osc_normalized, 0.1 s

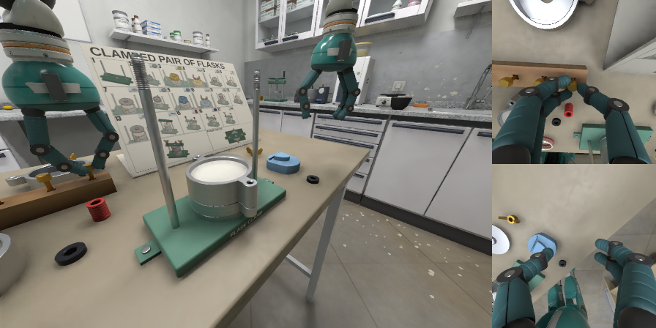R 435 -419 127, 1 0 -100, -51 -86 0, 62, tips 0 -40 145, 12 39 146, -12 40 147. L 545 48 61, 0 0 -100, 25 -97 0, 7, tips 0 13 146, 12 -13 147, -12 -10 147. Base. Head -32 24. Camera 184 -48 175, 78 -48 -41, -52 -85 0

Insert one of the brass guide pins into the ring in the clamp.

[0.000, 0.000, 0.000, 0.000, 0.000, 0.000, 0.00, 0.000, 0.000, 0.000, 0.000, 0.000, 0.000, 0.000, 0.000, 0.000, 0.000, 0.000, 0.000, 0.000, 0.000, 0.000, 0.91, 0.000, 0.000, 0.000, 0.000, 0.000, 0.000, 0.000, 0.015, 0.000, 0.000, 0.000, 0.000, 0.000, 0.000]
